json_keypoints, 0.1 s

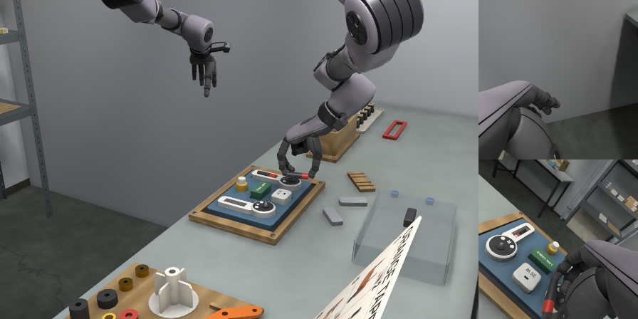R 136 -302 81, 0 0 -100, 28 96 0, 39, tips 15 18 124, 23 77 126, 5 67 123, -12 41 57, -27 38 52. L 622 -33 134, 0 0 -100, -100 0 0, 96, tips 15 12 123, 26 -105 124, 5 -106 125, -16 -106 122, -40 -102 103. Base. Camera -933 -231 569, 92 6 -40, 7 -100 1
{"right": {"points": [136.7, -301.4, 201.5, 127.9, -329.8, 81.6, 144.6, -273.5, 81.4], "thumb": [14.6, 18.3, 124.3], "index": [23.2, 77.5, 125.5], "middle": [5.0, 66.7, 123.5], "ring": [-11.6, 41.1, 57.0], "little": [-27.3, 38.2, 52.3]}, "left": {"points": [621.9, -32.8, 253.9, 563.8, -32.9, 133.9, 679.8, -32.9, 133.8], "thumb": [15.0, 12.0, 123.1], "index": [25.9, -105.4, 124.4], "middle": [5.0, -106.2, 125.3], "ring": [-16.1, -106.3, 121.7], "little": [-39.7, -102.0, 103.2]}, "base": [0.0, 0.0, 0.000]}

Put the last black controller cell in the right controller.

{"right": {"points": [104.7, -244.8, 200.8, 96.4, -264.1, 80.7, 113.1, -223.7, 81.0], "thumb": [16.9, 31.6, 122.1], "index": [22.3, 64.5, 123.5], "middle": [5.0, 66.8, 123.3], "ring": [-11.6, 42.1, 56.1], "little": [-27.2, 38.7, 51.8]}, "left": {"points": [621.8, -32.7, 253.9, 563.8, -32.8, 133.9, 679.8, -32.8, 133.9]}, "base": [0.0, -0.1, 0.000]}
